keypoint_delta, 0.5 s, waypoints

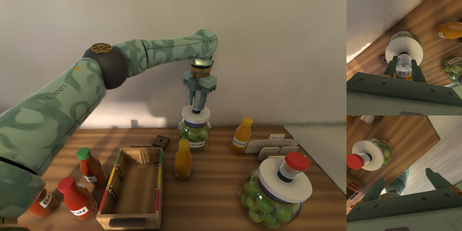R 365 248 95, 0 100 0, 88 0 -48, 110. L 92 316 492, 1 100 1, 70 0 -72, 35. Base. Head 29 37. Camera 527, 0 60 80, 100 0 0

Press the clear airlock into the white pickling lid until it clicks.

R501501503499499499499499499 L500505501475499524524499474 B500500500
